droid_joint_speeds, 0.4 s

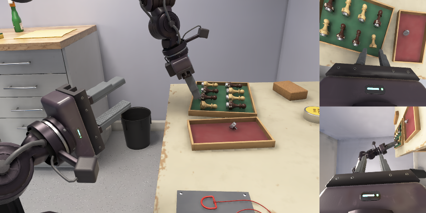R joints 46 15 -67 80 -24 36 -48, 452 219 181, -13 98 16, -2 15 -99, 38. L joints 24 110 -52 118 -47 -16 -29, 365 538 64, 28 29 -91, 71 -70 0, 35. Torso joints 689. Camera 803 -10 350, -67 61 -43, 69 72 -5

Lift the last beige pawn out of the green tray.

[0.00, 0.00, 0.00, 0.00, 0.00, 0.00, 0.00, 0.66, -0.08, -0.20, 0.02, -0.20, -0.01, -0.05, -0.08, 0.68, 0.000]
